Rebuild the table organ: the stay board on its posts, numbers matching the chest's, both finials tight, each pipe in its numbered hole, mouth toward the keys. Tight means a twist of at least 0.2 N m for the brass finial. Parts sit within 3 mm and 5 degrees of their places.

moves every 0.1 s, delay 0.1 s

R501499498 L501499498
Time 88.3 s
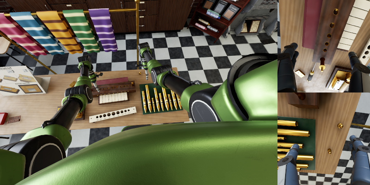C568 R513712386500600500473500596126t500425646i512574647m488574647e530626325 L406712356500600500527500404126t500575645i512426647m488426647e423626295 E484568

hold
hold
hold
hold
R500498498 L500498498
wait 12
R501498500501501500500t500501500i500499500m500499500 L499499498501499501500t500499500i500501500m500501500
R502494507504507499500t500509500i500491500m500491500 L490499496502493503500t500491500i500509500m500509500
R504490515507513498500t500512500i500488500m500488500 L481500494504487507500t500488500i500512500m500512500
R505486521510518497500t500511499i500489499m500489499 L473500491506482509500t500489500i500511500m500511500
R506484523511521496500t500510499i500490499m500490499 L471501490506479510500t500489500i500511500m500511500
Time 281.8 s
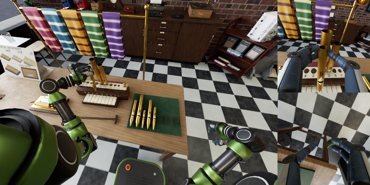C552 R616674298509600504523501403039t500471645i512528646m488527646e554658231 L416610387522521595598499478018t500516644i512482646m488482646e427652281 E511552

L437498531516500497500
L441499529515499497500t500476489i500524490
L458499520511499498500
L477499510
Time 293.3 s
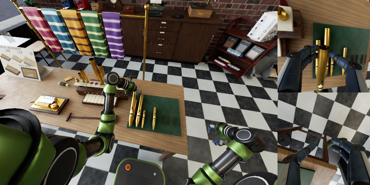C552 R615674297509600504523501403039t500471645i512528646m488527646e554658231 L489650366525593527595480478022t500519643i512481646m488481646e449652285 E511552

L441459504518499492500
L441460505519499493500
L440461507521498493500
L440462509522498494500
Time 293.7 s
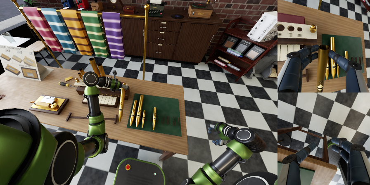C552 R615674297509600504523501403039t500471645i512528646m488527646e554658231 L469636368534582546593476473022t500519643i512481646m488481646e442653284 E511552

L441463511523497494500
L441465513523497495500
L442466515523496496500
L442468517523495498500
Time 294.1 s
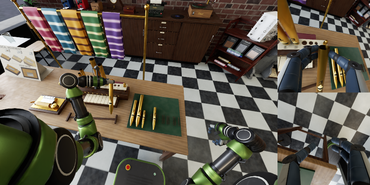C552 R616674297509600504523501403039t500471645i512528646m488527646e554658231 L450623372539565566592476469021t500519643i512481646m488481646e434652284 E511552

L444469518524495499500
L445471520524495499500
L446472522524494500500
L447474524524494501500t500475489i500524490m500524490
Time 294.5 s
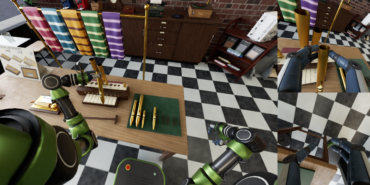C552 R616674297509600504523501403039t500471645i512528646m488527646e554658231 L431613379537543582593482468021t500519643i512481646m488481646e427650285 E511552

L448476526524493502500
L449478529524493503500
L451481533523493503500
L455484534522493504500
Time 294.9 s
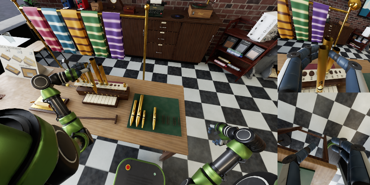C552 R616674297509600504523501403039t500471645i512528646m488527646e554658231 L411603390529516594596493471022t500519644i512481646m488481646e419647289 E511552

L468490525516494503500
hold
hold
hold
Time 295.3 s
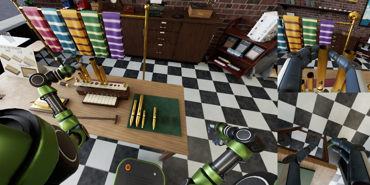C552 R616674297509600503523501403039t500471645i512528646m488527646e554658231 L401600398524501597597500476022t500519644i512481646m488481646e417645291 E511552

hold
hold
hold
hold
L502498498
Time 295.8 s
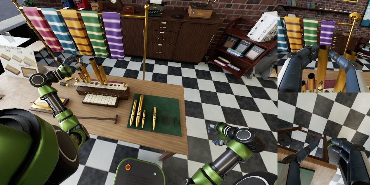C552 R616674297509600503523501403039t500471645i512528646m488527646e554658231 L401600398523501597597500477022t500519644i512481646m488481646e417645291 E511552

hold
hold
L501499499
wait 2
L501501503
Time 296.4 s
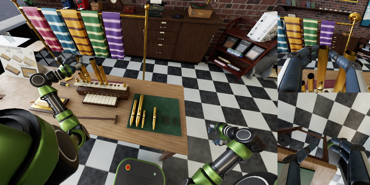C552 R616674297509600504523501403039t500471645i512528646m488527646e554658231 L401600398523501597597500477022t500519644i512481646m488481646e417645291 E511552

L502504507
L502512507
L502520503
L501530500
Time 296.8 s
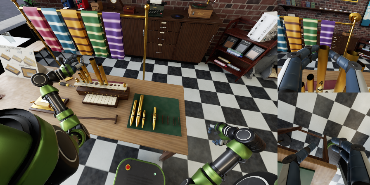C552 R616674297509600503523501403039t500471645i512528646m488527646e554658231 L402602400523501597597500477022t500519644i512481646m488481646e417645291 E511552

L501536498
L501536498
L500530499
L500522499
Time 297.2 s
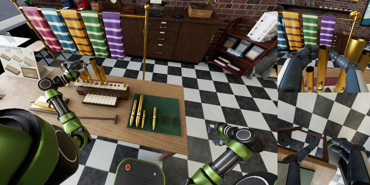C552 R616674297509600504523501403039t500471645i512528646m488527646e554658231 L402614401523500597597500477022t500519644i512481646m488481646e420648287 E511552

L500515499t500476489m500524489
L501510498
L501506498
L501503499
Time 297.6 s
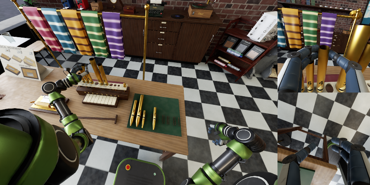C552 R616674297509600503523501403039t500471645i512528646m488527646e554658231 L402619401523500597597500477022t500519644i512481646m488481646e421648286 E511552

hold
L500500499
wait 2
Lt500487496i500512496m500513496
Lt500499500i500501500m500501500
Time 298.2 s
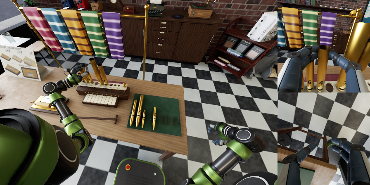C552 R616674298509600504523501403039t500471645i512528646m488527646e554658231 L402620401523500597597500477022t500520644i512481646m488481646e421649286 E511552

L500499499t500501500i500499500m500499500
Lt500502500i500497500m500497500
L499499497t500503500i500497500m500497500
L499499494
L499499492i500497500m500497500
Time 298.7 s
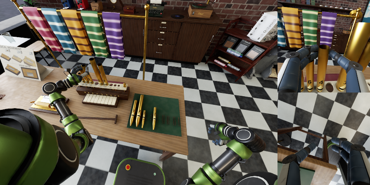C552 R616674297509600503523501403039t500471645i512528646m488527646e554658231 L402620401523501597597500477028t500523644i512478646m488478647e421649286 E511552

L499498490t500501500
L497496481t500502501i500498500m500498500
L498495470499500500500t500505501i500496500m500496500
L514499465493501501500
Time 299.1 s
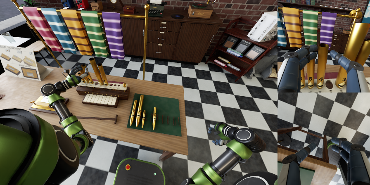C552 R616674297509600504523501403039t500471645i512528646m488527646e554658231 L401620397523501597597500477033t500525645i512475646m488475647e422649284 E511552

L534506467487501501500
L553512475482502501500
L563516481479502501500t500501500
L567518485477503502500
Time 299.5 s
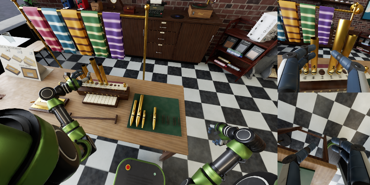C552 R616674298509600504523501403039t500471645i512528646m488527646e554658231 L409621387524513596597498476040t500529645i512472647m488472647e427653277 E511552

L568520486477503502500
L568520487477503502500
L568521488477502501500
L568520490477502501500
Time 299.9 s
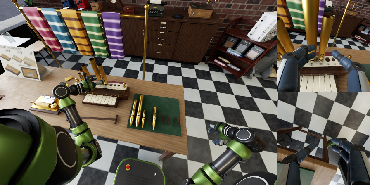C552 R616674298509600503523501403039t500471645i512528646m488527646e554658231 L435630382526541588596493475041t500530645i512472647m488472647e437655273 E511552

L569520492477503501500
L569520494477503502500
L569520496477503502500
L569520498477502501500
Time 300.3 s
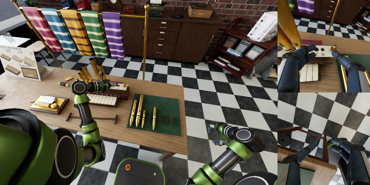C552 R615674298509600503523501403039t500471645i512528646m488527646e554658231 L455636379527560575596489475041t500530645i512472647m488472647e440655274 E511552

L569520500477503501500
L569519502477503501500
L570520503477503501500
L570520505478502501500
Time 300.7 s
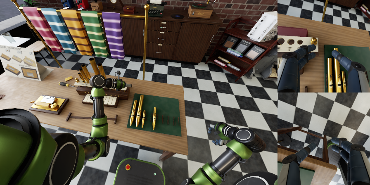C552 R615674298509600503523501403039t500471645i512528646m488527646e554658231 L478644379527579556596484476041t500530645i512472647m488472647e446653282 E511552

L569520507478502501500
L569520509478502501500
L569520510478502501500
L569520510479502501500
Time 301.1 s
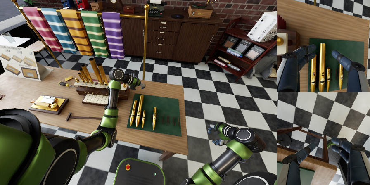C552 R615674297509600503523501403039t500471645i512528646m488527646e554658231 L501651380526591533596480478041t500530645i512472647m488472647e454649294 E511552

L569520510479503501500
L569520510479503501500
L565519510480502501500
L546513507486501500500
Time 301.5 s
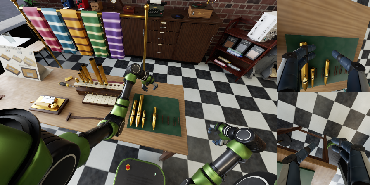C552 R615674297509600503523501403039t500471645i512528646m488527646e554658231 L524659383525597508595477481041t500530645i512472647m488472647e465639306 E511552

L524507504
L507502501498500499500
hold
hold
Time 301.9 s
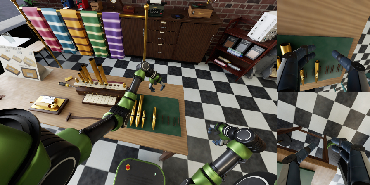C552 R615674297509600504523501403039t500471645i512528646m488527646e553658231 L536662385524597495595475483041t500530645i512472647m488472647e472632313 E511552

hold
hold
hold
L497499500
hold
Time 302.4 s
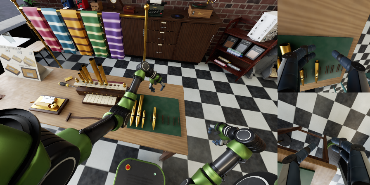C552 R615674297509600504523501403039t500471645i512528646m488527646e554658231 L536662385524597495595475483041t500530645i512472647m488472647e472632313 E511552

hold
hold
hold
B499504500
B496515500
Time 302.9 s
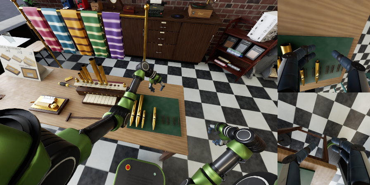C552 R615674297509600504523501403039t500471645i512528646m488527646e554658231 L536662385525597495595475483041t500530645i512472647m488472647e471632313 E511552

B492530500
B488543500
B487550500
B487549500
